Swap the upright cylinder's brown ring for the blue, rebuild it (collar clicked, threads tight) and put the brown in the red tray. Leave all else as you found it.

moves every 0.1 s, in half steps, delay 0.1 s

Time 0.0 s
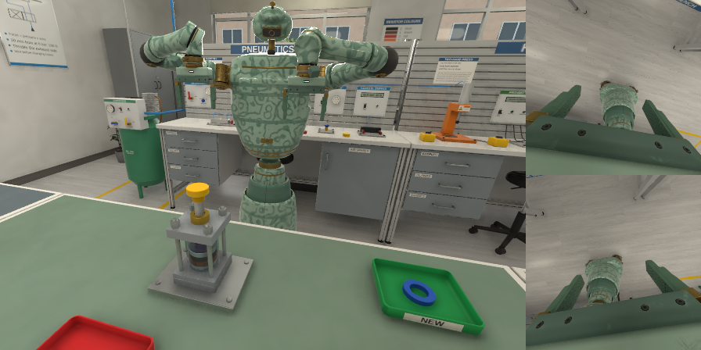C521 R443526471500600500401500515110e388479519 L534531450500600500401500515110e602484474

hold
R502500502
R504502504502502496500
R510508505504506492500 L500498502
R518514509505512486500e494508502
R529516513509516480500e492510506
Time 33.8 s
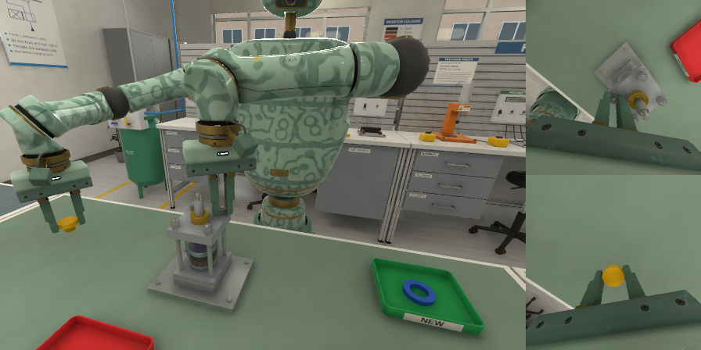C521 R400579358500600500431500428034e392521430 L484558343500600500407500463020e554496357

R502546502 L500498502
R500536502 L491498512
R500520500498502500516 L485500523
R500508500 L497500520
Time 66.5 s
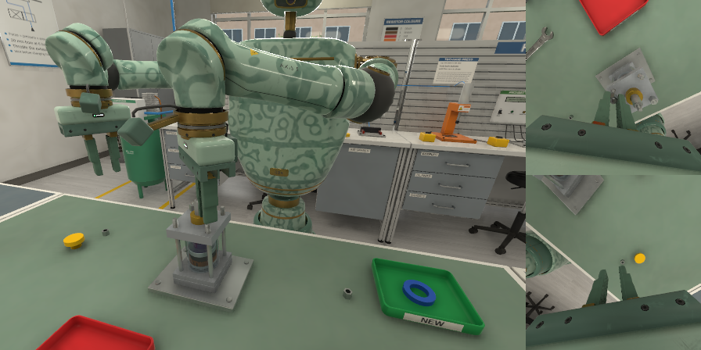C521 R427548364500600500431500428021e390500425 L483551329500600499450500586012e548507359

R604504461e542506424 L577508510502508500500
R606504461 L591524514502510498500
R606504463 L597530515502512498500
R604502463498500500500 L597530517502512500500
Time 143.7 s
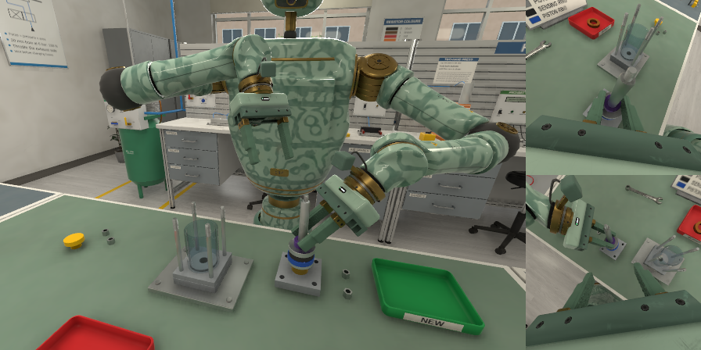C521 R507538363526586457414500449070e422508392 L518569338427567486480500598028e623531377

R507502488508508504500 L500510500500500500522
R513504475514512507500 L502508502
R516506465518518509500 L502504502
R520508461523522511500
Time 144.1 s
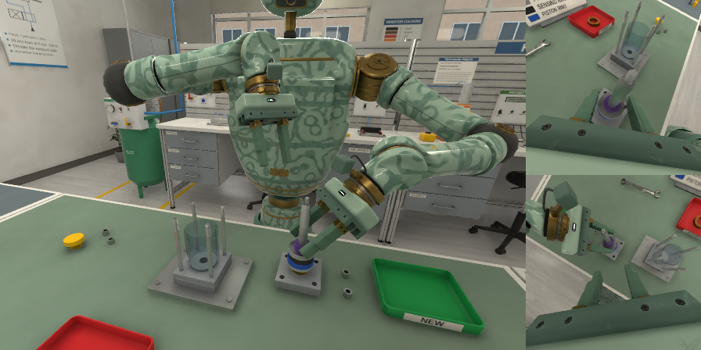C521 R509540358518592464410500457040e429504388 L518570338427567486480500598050e623532377

R522508461523522511500 L502498502
R522508461522522509500 L516488503
R522506461524522507500 L532478504
R524506461524522505500 L554474505502502490500
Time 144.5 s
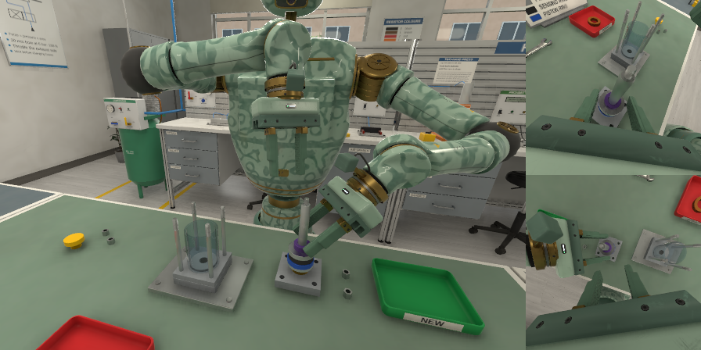C521 R514542349506598480404500472040e443498383 L522568338427567486480500598050e626529378

R524506463522522505500 L572474504503502480540
R520506467520520503500 L578478500505500470540
R517502471518516503500 L578484498506500464536
R513502479512512501500 L578488496508500462500
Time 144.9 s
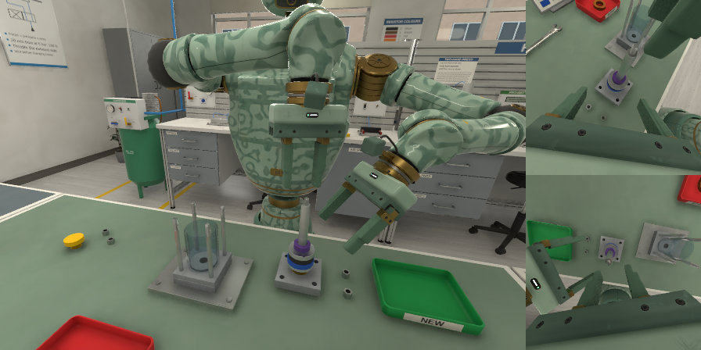C521 R519543342500600497401500486040e458495382 L538563339442581488481500598106e633519380

R509502488506506500500 L578486496508500460500
R504500496502502500500 L578486496506500460500
L578486496506502460500
R498498502500500500500 L578484496508500460500
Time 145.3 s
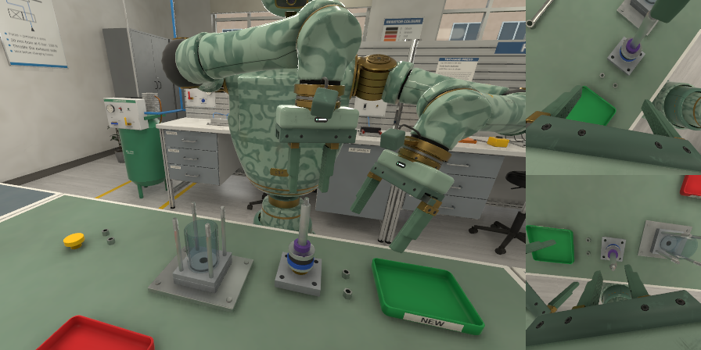C521 R520544340500600500401500489040e461495382 L554561338467594493481500598106e634512379

L578484496506500462500
R500500500 L574484496506500464500
L566484497506500466500
L548488498505500474500
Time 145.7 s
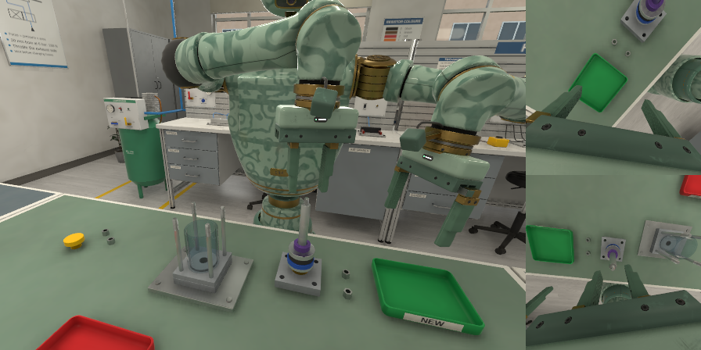C521 R521544340500600500401500489040e461495382 L570557338492600498481500598106e634507378

L530494499503494484500
L514498499502458492500
L504498500502420496500
L500498502500404498500
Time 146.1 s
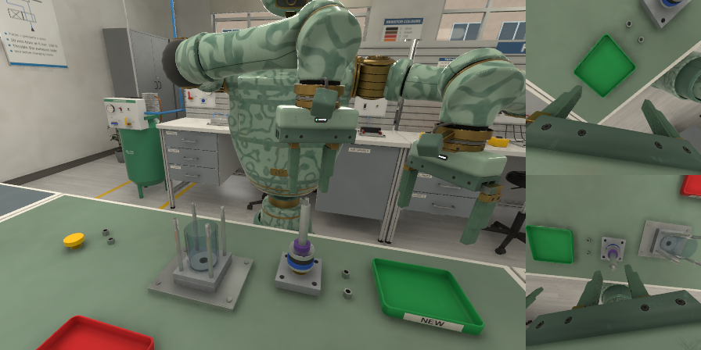C521 R521544340500600500401500489040e461495382 L574556338500600500452500588106e634504377

L500498502500400500500
L500498502500398500500
L500498500500406500500
L500500500500442500500
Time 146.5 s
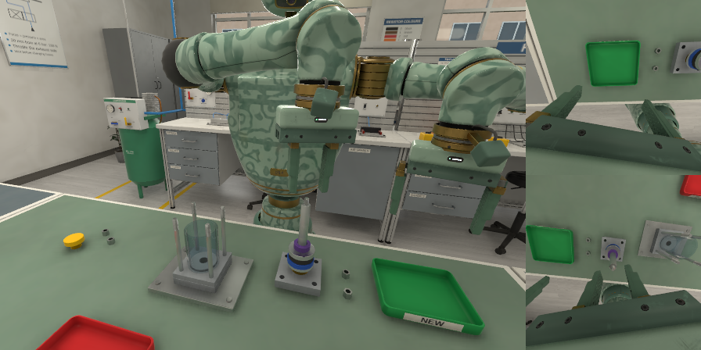C521 R520544340500600500401500489040e461495382 L574556338500600500406500533106e634502377

hold
L500498502500498500500
hold
hold
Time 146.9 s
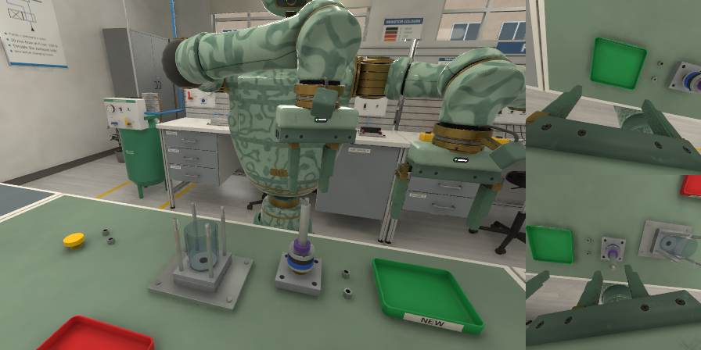C521 R520544340500600500401500489040e461495382 L574556338500600500403500524106e634502377

R500512502
R502526504
R502540504 L500500500
R500548502
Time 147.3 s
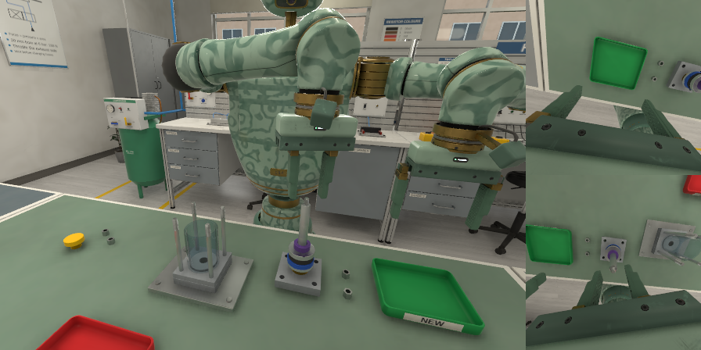C521 R521549340500600500401500489040e461498382 L574556338500600500403500524106e634502377

R500540502
R500526502
hold
hold
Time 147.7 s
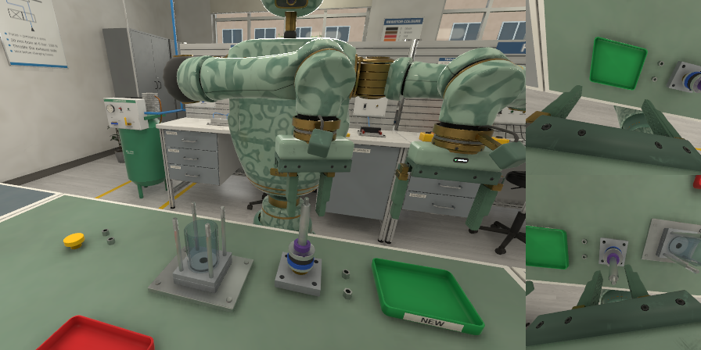C521 R521555340500600500401500489040e461502382 L574556338500600500403500524106e634502377

R500500500
R500500500500500500460
hold
hold
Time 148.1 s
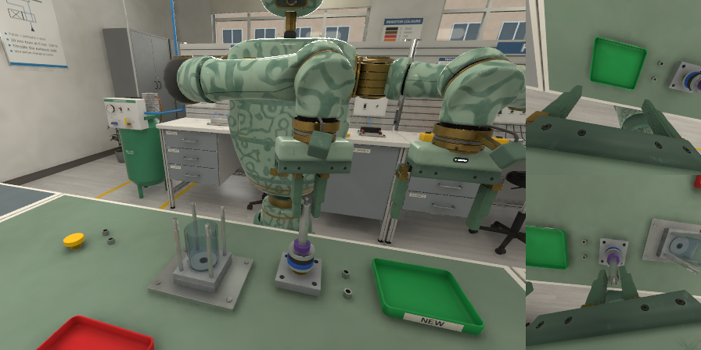C521 R521555340500600500401500489015e461502382 L574556337500600500403500524106e634502377

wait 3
R500488502 L492502502
R500470502 L478506503
R496446500 L456514502
R488424501 L432524503
